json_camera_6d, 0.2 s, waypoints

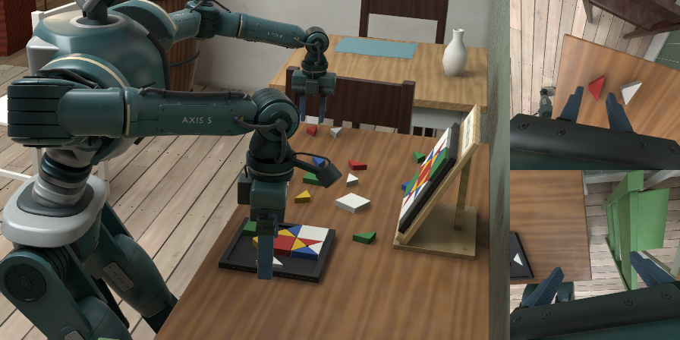R 19 115 1197, -2 91 41, -9 41 -91, 110. L 152 -141 2190, -2 91 42, 98 9 -17, 38. Base. Camera 818, 2 -91 -41
{"right": {"position": [0.019, 0.115, 1.197], "rotation": [0.996, 0.057, -0.074, -0.091, 0.408, -0.908], "gripper": 0.110}, "left": {"position": [0.152, -0.141, 2.190], "rotation": [0.195, -0.405, 0.893, 0.981, 0.095, -0.172], "gripper": 0.038}, "base": [0.000, 0.000, 0.000]}

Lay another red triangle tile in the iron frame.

{"right": {"position": [0.019, 0.115, 1.197], "rotation": [0.996, 0.057, -0.074, -0.091, 0.408, -0.908], "gripper": 0.110}, "left": {"position": [0.151, -0.133, 2.193], "rotation": [0.196, -0.405, 0.893, 0.981, 0.095, -0.172], "gripper": 0.037}, "base": [0.000, 0.000, 0.000]}
